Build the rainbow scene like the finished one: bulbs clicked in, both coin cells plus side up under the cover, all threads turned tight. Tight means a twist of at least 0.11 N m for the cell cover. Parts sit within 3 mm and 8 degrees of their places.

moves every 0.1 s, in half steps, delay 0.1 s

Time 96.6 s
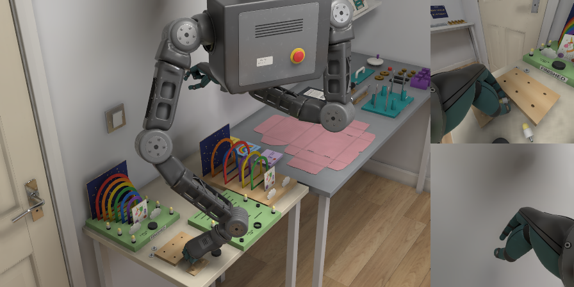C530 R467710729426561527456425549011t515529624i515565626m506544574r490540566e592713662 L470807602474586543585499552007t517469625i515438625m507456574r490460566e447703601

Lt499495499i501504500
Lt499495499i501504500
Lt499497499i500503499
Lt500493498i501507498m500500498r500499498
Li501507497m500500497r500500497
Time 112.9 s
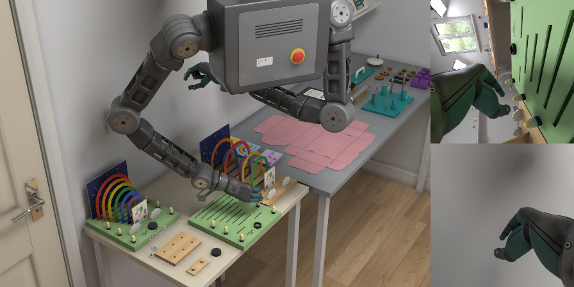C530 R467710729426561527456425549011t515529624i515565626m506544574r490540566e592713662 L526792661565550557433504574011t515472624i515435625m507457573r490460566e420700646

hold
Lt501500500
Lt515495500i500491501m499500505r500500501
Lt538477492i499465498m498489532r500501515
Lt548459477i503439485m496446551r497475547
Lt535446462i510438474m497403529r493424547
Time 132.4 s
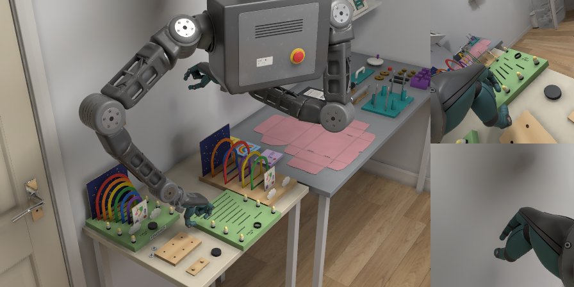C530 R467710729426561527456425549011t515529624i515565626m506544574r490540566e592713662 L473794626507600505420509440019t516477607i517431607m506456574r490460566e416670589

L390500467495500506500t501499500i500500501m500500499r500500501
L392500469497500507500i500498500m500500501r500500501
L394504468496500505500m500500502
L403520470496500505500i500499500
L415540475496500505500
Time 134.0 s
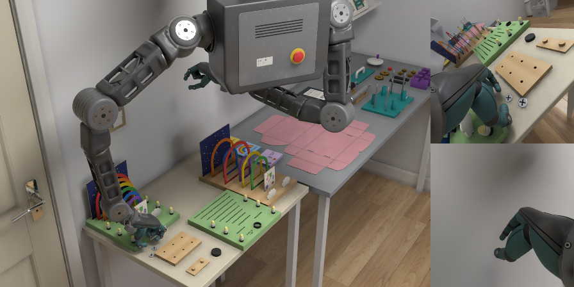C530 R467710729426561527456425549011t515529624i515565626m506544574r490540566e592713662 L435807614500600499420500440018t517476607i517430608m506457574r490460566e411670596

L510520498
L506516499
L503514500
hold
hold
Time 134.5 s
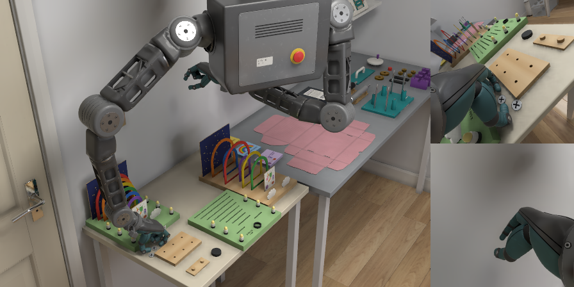C530 R467710729426561527456425549011t515529624i515565626m506544574r490540566e592713662 L438812613501600499420500440018t517476606i517431607m506456574r490460566e414675596

hold
Lt500495500i500504501
hold
L498504499i500504501
Li500504500
L498504499t500499500i500504500
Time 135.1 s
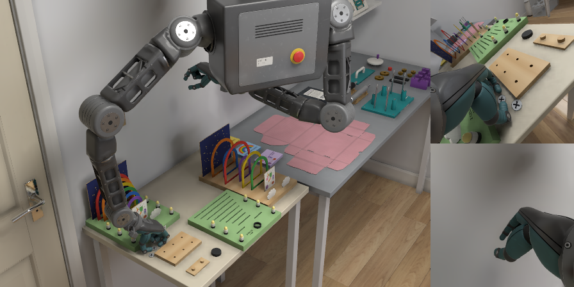C530 R467710729426561527456425549011t515529624i515565626m506544574r490540566e592713662 L438812614501600499420500440011t517471606i518435607m506457574r490460566e414675596

Lt500503501i501504501
Lt500504500i501504501
Li501504501
Li500504501
Li500504501
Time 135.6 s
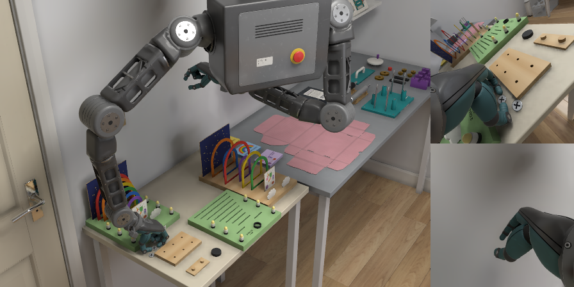C530 R467710729426561527456425549011t515529624i515565626m506544574r490540566e592713662 L438812614501600500420500440011t517474606i519440607m506457574r490460566e414675596

Li500504501
Li500504501
Li500504501
Lt500499500i500501500
Lt500496499i500502498m500500498r500500498
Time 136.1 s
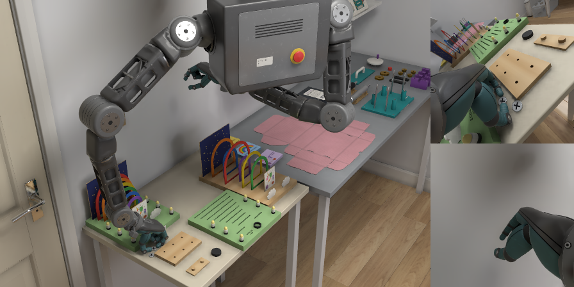C530 R467710729426561527456425549011t515529624i515565626m506544574r490540566e592713662 L438811614501600500420501440010t517475606i519444608m506457574r490460566e414675596

Lt500495499i501503498m500500497r500500497
L497500497m500500497
L500490500m500500497r500500497
L503476500m500500497r500500497
L506462502i501506497m500500497
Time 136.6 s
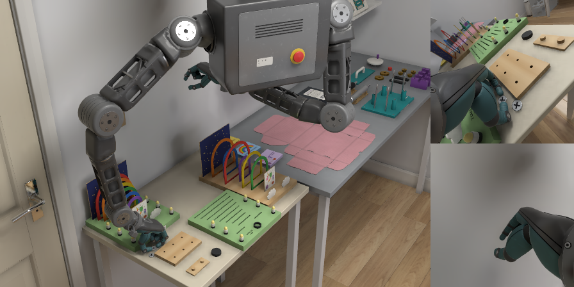C530 R467710729426561527456425549011t515529624i515565626m506544574r490540566e592713662 L438810614500600499420500440008t518472607i519442608m506456570r490460562e413674596

L517446504m500500497r500499497
L532428508
L557430513500502500500m500500497r500499497
L583454518
L606480524500502500500m500500497r500499498
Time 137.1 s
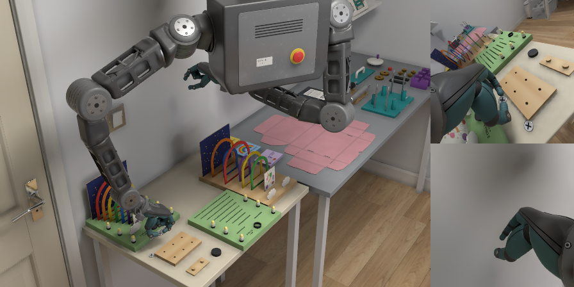C530 R467710729426561527456425549011t515529624i515565626m506544574r490540566e592713662 L446795616500600499420499441008t518472607i519442608m506456566r490459558e408661594

L612494527500502500500
L612498527500504500500
L612500527501504498500m500499499r500499499
L614500528
L614500525500502500500
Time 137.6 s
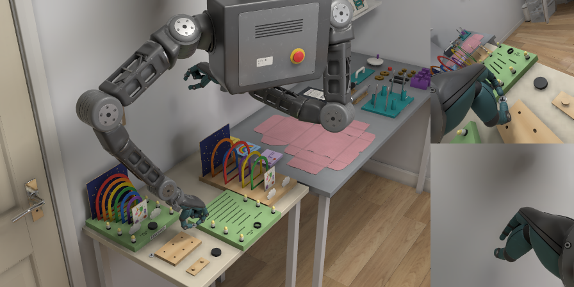C530 R467710729426561527456425549011t515529624i515565626m506544574r490540566e592713662 L475794622500600500418500443009t518472607i519442608m506456563r490457556e415667589

L614500525500504500500
L614500525500504500500
L612498527
L612498527500502500500
L609502527500504500500
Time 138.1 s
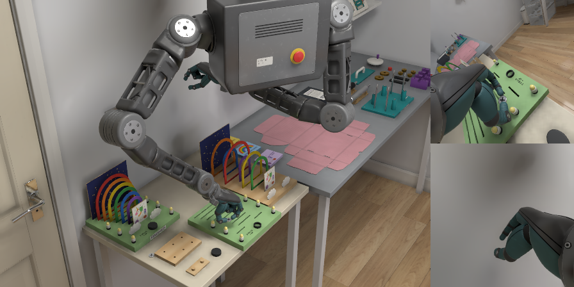C530 R467710729426561527456425549011t515529624i515565626m506544574r490540566e592713662 L504794629499600500417499444009t518472607i519442608m506455563r490457556e430679585

L605508526
L587522519500502500500
L556540510500502500500
L526542506
L507524503
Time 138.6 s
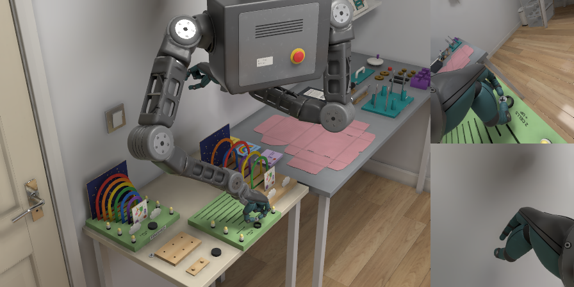C530 R467710729426561527456425549011t515529624i515565626m506544574r490540566e592713662 L525800634499600500416499446009t518472607i519442608m506455563r490457556e447691585

hold
hold
hold
hold
L502506501
L502512501
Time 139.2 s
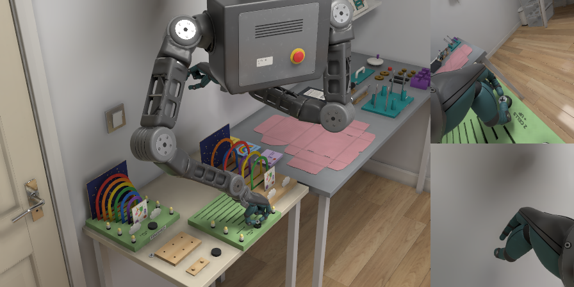C530 R467710729426561527456425549011t515529624i515565626m506544574r490540566e592713662 L526802634499600500416499446009t518472607i519442608m506455563r490457556e449693587

L502512501
L500510500
hold
hold
hold
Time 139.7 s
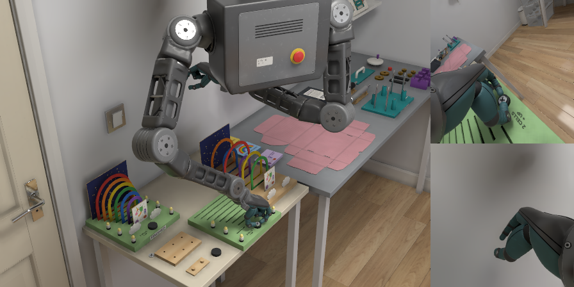C530 R467710729426561527456425549011t515529624i515565626m506544574r490540566e592713662 L526804634499600500416499446009t518472607i519442608m506455563r490457556e450694588

Lt500499499i500504498
Li500501499
Lt500501500i500499500
Lt499503500i500497500
Lt499506501i500494500
Lt500504500i499489500m500501505r500502504
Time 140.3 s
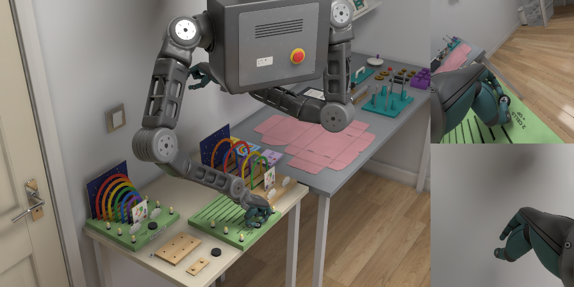C530 R467710729426561527456425549011t515529624i515565626m506544574r490540566e592713662 L526804634499600500416499446011t517473607i519441608m506455563r490457556e450694588

Lt500501500i498491500m500502507r500501505
Lt500499499m500502507r500500506
Lm500500506r500501506
L500492500i500500499m500499504
L500482500t500499500m500499503r500501503
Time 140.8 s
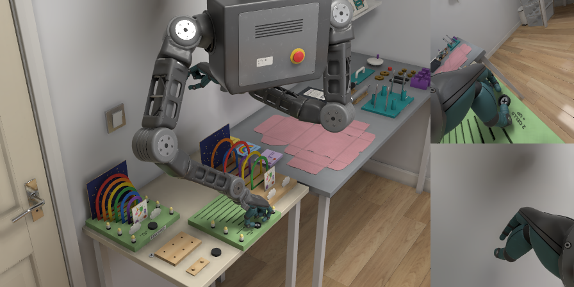C530 R467710729426561527456425549011t515529624i515565626m506544574r490540566e592713662 L526804634499600500416499446018t517476607i517430608m506458571r490458563e450694588

L500472500
L500468500
L500476500501500498500
hold
hold
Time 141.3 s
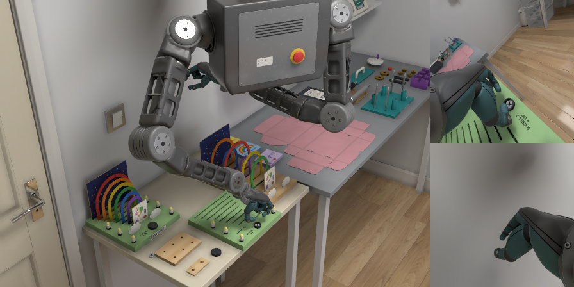C530 R467710729426561527456425549011t515529624i515565626m506544574r490540566e592713662 L526798635499600500416499446017t517476607i517430607m506457574r490459565e448692586

hold
L476488491500496500500
L450480482500490500500
L419482470500486500500
L404494469500482500500
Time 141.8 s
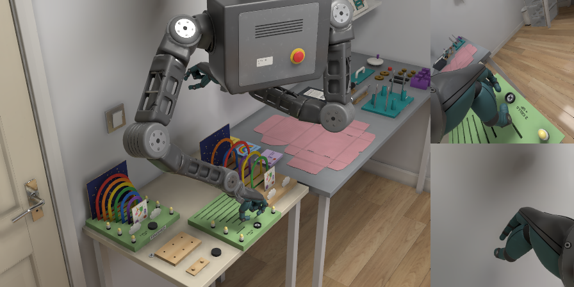C530 R467710729426561527456425549011t515529624i515565626m506544574r490540566e592713662 L519795632500600500418500443017t517476607i517430607m506457574r490459565e445688583

L394500466500480500500
L394500466500480500500
L394500466500480500500
L394500466499480502500
L395502464499480502500
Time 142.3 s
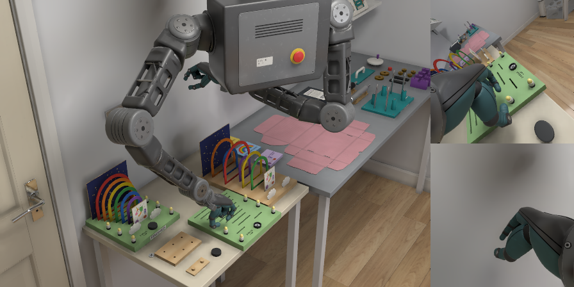C530 R467710729426561527456425549011t515529624i515565626m506544574r490540566e592713662 L493795623500600500429500429017t517476607i517430607m506457574r490459565e436674576

L395502464500482500500
L401502466502482501500
L410500471502484501500e471472504
L414500469500484500500e454476519
L402502469499482502500e442478530
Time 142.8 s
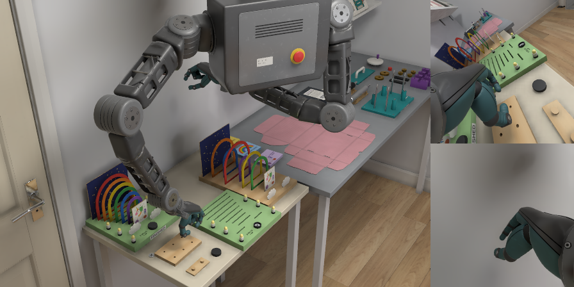C530 R467710729426561527456425549011t515529624i515565626m506544574r490540566e592713662 L468795615501600500441500419017t517476607i517430607m506457574r490459565e430664574

L395502464499480502500e448478530
L394500466500480500500
L400510468500482500500
L410530471500484500500
L435548478500486500500
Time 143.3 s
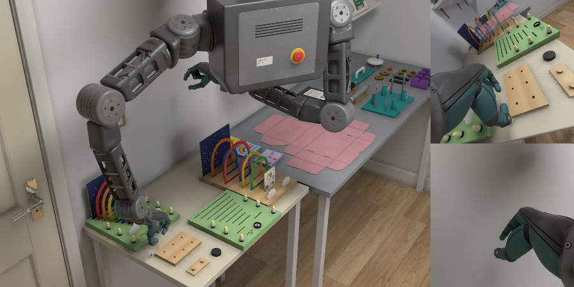C530 R467710729426561527456425549011t515529624i515565626m506544574r490540566e592713662 L441796606500600500455500411017t517476607i517430607m506457574r490459565e418659582

L459558487500490500500
L482548493499494502500
L494526498
hold
hold
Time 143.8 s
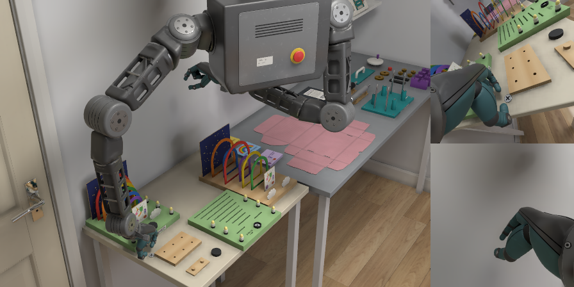C530 R467710729426561527456425549011t515529624i515565626m506544574r490540566e592713662 L434806604500600499461500408017t517476607i517430607m506457574r490459565e421669584

hold
L507510503
L511522506
L512524507
L507520503
L504516501
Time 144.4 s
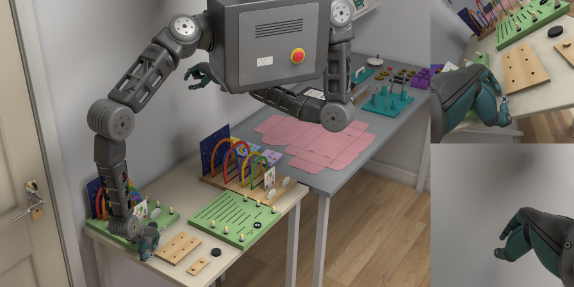C530 R467710729426561527456425549011t515529624i515565626m506544574r490540566e592713662 L435809605500600499461500408017t517476607i517430607m506457574r490459565e423673585

L502512501
L500506500
hold
hold
Lt500496500i500504501
L500504500
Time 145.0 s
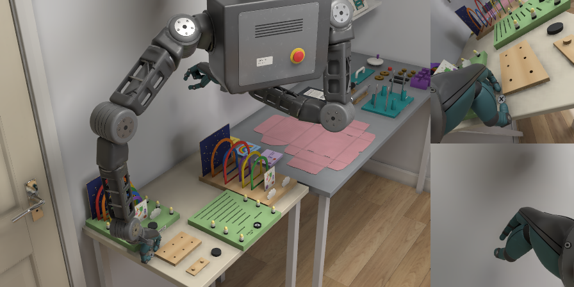C530 R467710729426561527456425549011t515529624i515565626m506544574r490540566e592713662 L436812605500600499461499408017t517475606i517430607m506457574r490459565e424675585

Li500504501
Lt500498500i500504501
Lt500498500i500504501
Lt500502500i500504501
Lt500504500i500504501
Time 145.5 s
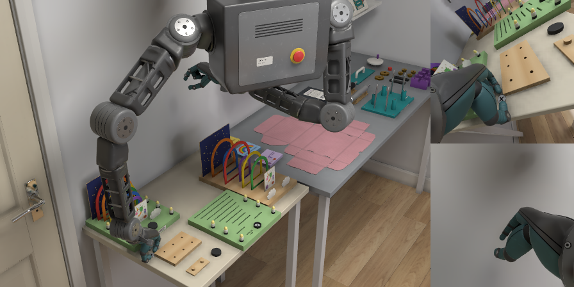C530 R467710729426561527456425549011t515529624i515565626m506544574r490540566e592713662 L436812605500600499461500408010t517471606i518436607m506457574r490459565e424675586

Li500504501
Li500504501
Li500504501
Li500504501
Li500504501
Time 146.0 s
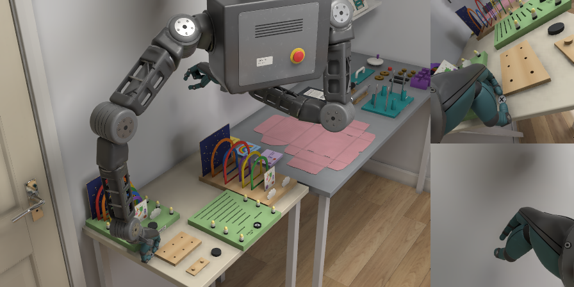C530 R467710729426561527456425549011t515529624i515565626m506544574r490540566e592713662 L436812605500600500461500408011t517474606i518441607m506457574r490459565e424675586

Li500504501
Li500504501
Lt500498500i500501500
Lt500495499i500502499m500500498r500500498
Li500503498m500500497r500500497
Li501504498m500500497
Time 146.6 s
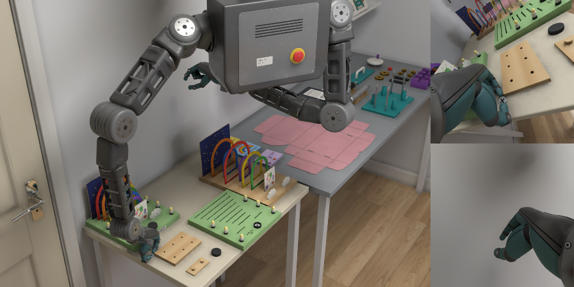C530 R467710729426561527456425549011t515529624i515565626m506544574r490540566e592713662 L436811605500600500461500408009t517474606i518443607m506457574r490459565e424675586

L501500498m500500497r500500497
L501490498m500500497r500500497
L501478498
L500466500i501506497m500500497r500499497
L507450503500502500500t500500499i501505498m500500497
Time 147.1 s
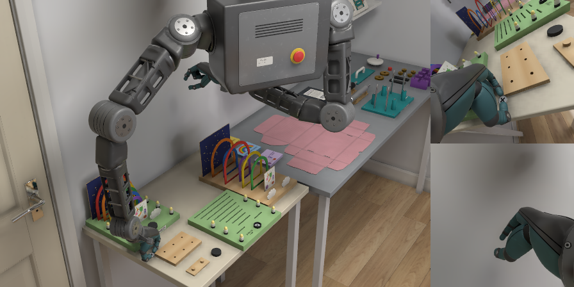C530 R467710729426561527456425549011t515529624i515565626m506544574r490540566e592713662 L436809605500600499461499408008t517472607i519442608m506456569r490459560e423673585

L518430507500508500500t500501499i500503499
L541430513500516500500
L569450523503524500500m500500501r500500501
L596476531501528498500t500498499i501503499r500500502
L604490533500530500500
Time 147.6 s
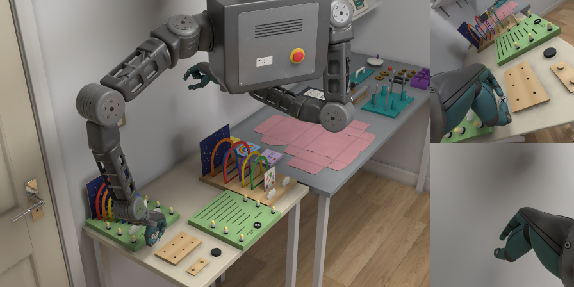C530 R467710729426561527456425549011t515529624i515565626m506544574r490540566e592713662 L444795608500600499452499413009t517474606i518443608m506457566r490458558e418659582

L605498536500532500500
L606500534501532498500
L605500536501530498500
L604500533500530500500t500498499i500504497m500500501
L606500532500530500500
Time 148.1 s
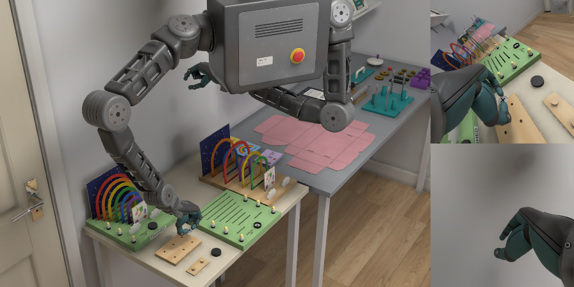C530 R467710729426561528456425549011t515529624i515565626m506544574r490540566e592713662 L471794616500600500430500429009t517473607i519443608m506456567r490458560e422664581

L604500533498532499500
L606500534498532499500
L605498536500530500500
L606498532501530498500i501505498
L604500533500530497500m500499499e529566534
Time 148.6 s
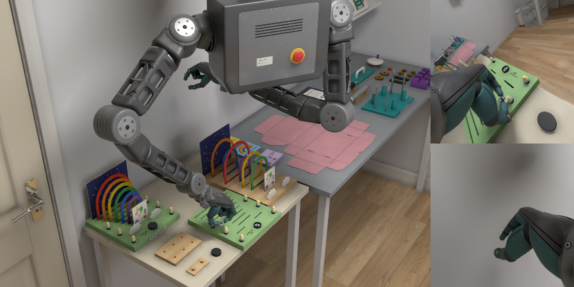C530 R467710729426561528456425549011t515529624i515565626m506544574r490540566e592713662 L498794625499600500413499450009t518473607i518443608m506456568r490458560e427677585

L600504535498530499500i501504499
L600508532498530499500i501504498
L579522526500526500500
L549540516500518500500i500505497r500500499
L523540506t499498498
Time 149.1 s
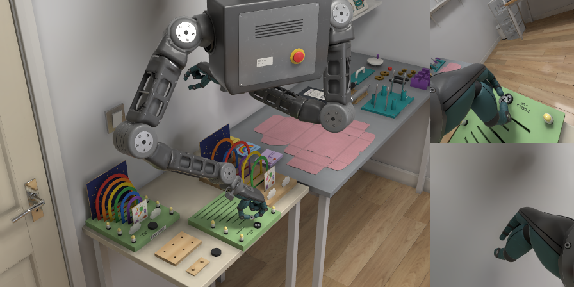C530 R467710729426561528456425549011t515529624i515565626m506544574r490540566e592713662 L523796633499600500403499474009t518473607i519443608m506456567r490458560e437694595

L506524502498504499500t499497498i501506497m500500499r500500498
hold
L497500500500500500500t500499499i501504498
Lm500500501r500500501
hold
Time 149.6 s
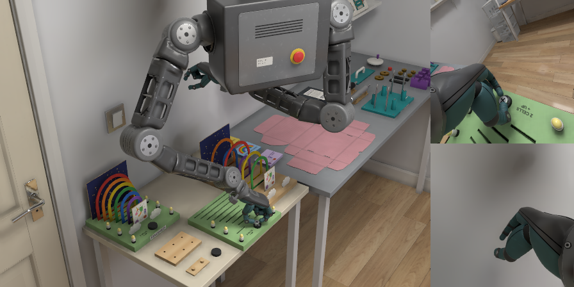C530 R467710729426561527456425549011t515529624i515565626m506544574r490540566e592713662 L526802634500600500402499479009t517473607i518443609m506456566r490458558e439699599

Lr500500502
hold
L500502500
L503506503
L505510504
L505512504
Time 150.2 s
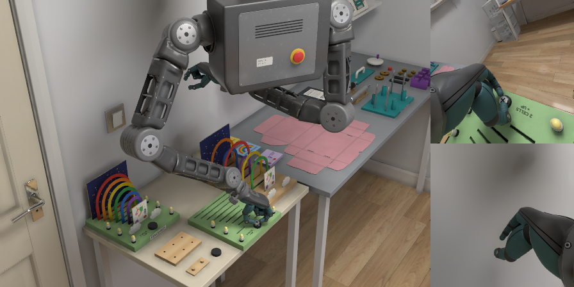C530 R467710729426561527456425549011t515529624i515565626m506544574r490540566e592713662 L526802634499600500402499478009t517473607i519443609m506456567r490458560e439699599

L502510501
L501506498
hold
hold
hold
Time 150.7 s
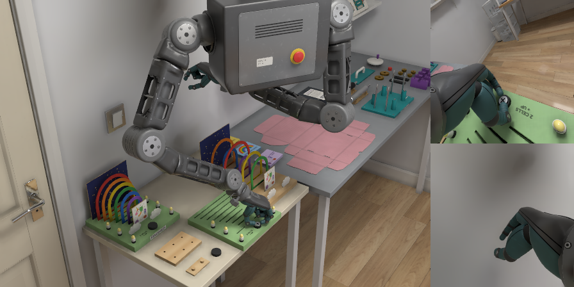C530 R467710729426561527456425549011t515529624i515565626m506544574r490540566e592713662 L527804635500600500402499478009t517473607i519443608m506456567r490458560e440700600

Li500502499
Lt500499500i500501500
Lt500502500i500498500
Lt500505500i500495500
Lt499508499i499487499m500500502r500501501
Lt499503500m500501504r500501504
